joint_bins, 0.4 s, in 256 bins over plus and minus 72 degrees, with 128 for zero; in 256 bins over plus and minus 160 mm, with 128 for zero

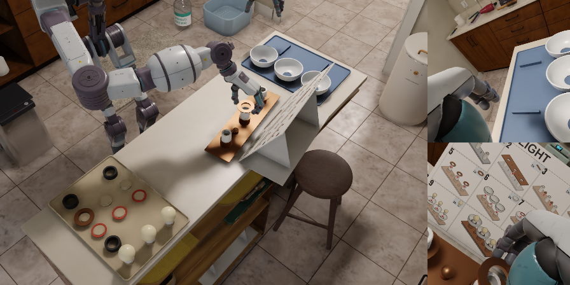R joints 101 11 -85 91 48 -72 60, 736 222 118, -1 0 -100, 91 40 -1, 60, tips 22 17 153, 34 97 154, 9 98 155. L joints 116 119 -93 137 56 -76 67, 382 612 194, 0 0 -100, -70 -71 0, 119, tips 22 14 152, 34 -130 153, 9 -130 155. Torso joints 489. Camera 1557 -551 1267, -50 38 -78, 60 80 0

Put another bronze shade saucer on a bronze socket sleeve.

127 128 127 128 127 129 128 97 128 128 128 128 128 128 128 128 128 128 128 128 128 128 128 128 255 128 128 128 128 128 128 128 128 128 128
